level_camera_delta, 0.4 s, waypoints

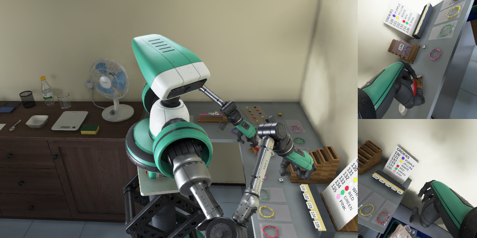R 363 705 745, 1 100 1, 100 -1 -7, 17, tips 17 24 106, 17 69 108, 6 43 74, -10 40 66, -21 39 60. L 315 931 1224, 13 97 18, -81 0 58, 16, tips 17 -25 106, 17 -69 108, 7 -43 74, -10 -41 66, -21 -39 59. Base. Camera 1022, -2 53 85, 100 3 0

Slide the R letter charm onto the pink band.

R500500500500501499499t500500500i501499500m500500500r500500500l500500500 L565501416503555496500t499500500i500500500m500500499r500500499l500500500 B500500499
